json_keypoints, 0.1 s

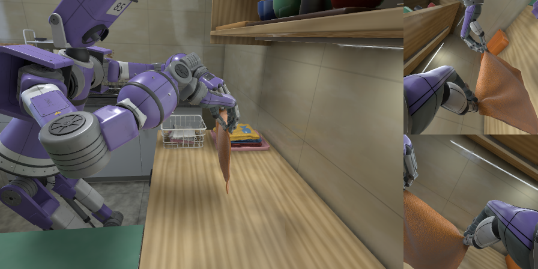R 573 -159 280, 32 13 -94, 94 10 33, 0, tips 18 40 125, 22 52 126, 8 53 126, -13 47 121. L 581 46 286, 50 -7 -87, -39 88 -29, 0, tips 15 -38 126, 22 -53 127, 7 -51 126, -13 -47 122. Base. Camera 451 -825 528, 6 92 -38, 100 -5 4
{"right": {"points": [534.9, -174.4, 393.0, 564.0, -159.7, 277.1, 582.7, -157.6, 283.8], "thumb": [17.5, 39.8, 125.3], "index": [21.8, 52.4, 126.3], "middle": [8.4, 52.7, 126.3], "ring": [-12.7, 46.7, 121.4]}, "left": {"points": [521.7, 53.6, 389.6, 577.3, 54.6, 282.8, 585.0, 37.0, 288.5], "thumb": [15.0, -38.2, 125.5], "index": [21.7, -53.3, 126.5], "middle": [7.1, -51.1, 126.0], "ring": [-12.6, -46.7, 121.5]}, "base": [0.0, 0.0, 0.000]}

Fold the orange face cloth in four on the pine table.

{"right": {"points": [533.8, -174.3, 400.0, 563.1, -159.4, 284.1, 581.8, -157.4, 290.8], "thumb": [21.4, 83.2, 99.8], "index": [18.1, 25.9, 112.4], "middle": [4.7, 38.2, 118.3], "ring": [-12.7, 46.6, 121.4]}, "left": {"points": [520.8, 54.2, 395.0, 577.6, 55.6, 288.8, 585.4, 38.1, 294.7], "thumb": [21.5, -84.1, 98.8], "index": [18.0, -23.2, 111.1], "middle": [4.6, -37.8, 118.5], "ring": [-12.6, -46.6, 121.5]}}
